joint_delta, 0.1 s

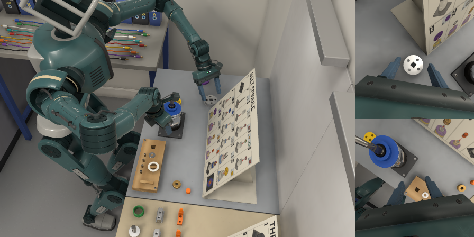R joints 121 41 -126 130 -91 51 36, 371 -114 116, 18 21 -96, 75 -66 -1, 54. L joints 87 46 -103 97 -96 45 3, 539 148 51, 32 -38 -87, -76 -65 0, 71. Torso joints 372. Base. Camera 517 -911 1103, -8 65 -76, 99 13 1

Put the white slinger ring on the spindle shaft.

R496523500505495545569500 L501500500500500501500500 B500500500
